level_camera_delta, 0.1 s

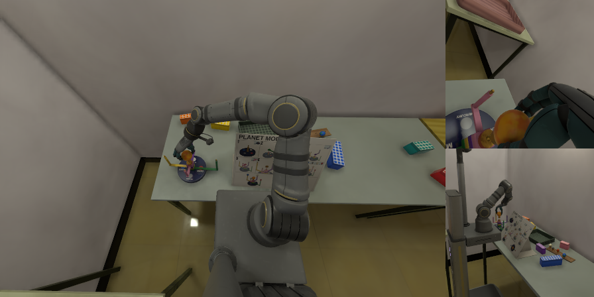R -163 592 320, -1 100 0, -88 0 -48, 40, tips 12 12 104, 18 64 105, 3 65 105. Base. Camera 752, 0 86 52, 100 0 0

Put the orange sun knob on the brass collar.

R502500500500500500485t501517497i500488498m500493498 B500500500
